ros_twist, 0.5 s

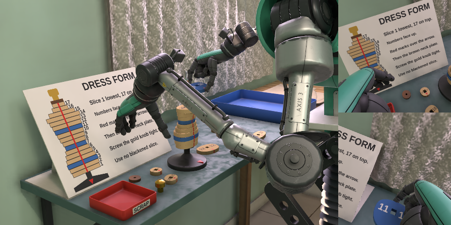R 480 -65 205, 13 34 -93, 99 -1 13, 36, tips 15 13 124, 15 82 126, 7 45 63, -10 42 56, -22 42 51. L 372 312 173, 1 -39 -92, -100 -1 0, 96, tips 15 12 123, 21 -106 124, 4 -106 125, -13 -107 122, -28 -104 102. Camera -295 1054 496, 60 -75 -27, -78 -62 -2

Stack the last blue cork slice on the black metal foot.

right_twist: {linear: {x: -0.081, y: 0.150, z: 0.159}, angular: {x: 0.09, y: 0.21, z: 0.04}}
right_gripper: {position: 0.020}
right_thumb: {thumb_x: 0.000, thumb_y: 0.000, thumb_z: 0.000}
right_index: {index_x: 0.000, index_y: 0.000, index_z: 0.000}
right_middle: {middle_x: 0.000, middle_y: 0.000, middle_z: 0.000}
right_ring: {ring_x: 0.000, ring_y: 0.000, ring_z: 0.000}
right_little: {little_x: 0.000, little_y: 0.000, little_z: 0.000}
left_twist: {linear: {x: 0.000, y: 0.000, z: 0.000}, angular: {x: 0.00, y: 0.00, z: 0.00}}
left_gripper: {position: 0.096}
left_thumb: {thumb_x: 0.000, thumb_y: 0.000, thumb_z: 0.000}
left_index: {index_x: 0.000, index_y: 0.000, index_z: 0.000}
left_middle: {middle_x: 0.000, middle_y: 0.000, middle_z: 0.000}
left_ring: {ring_x: 0.000, ring_y: 0.000, ring_z: 0.000}
left_little: {little_x: 0.000, little_y: 0.000, little_z: 0.000}
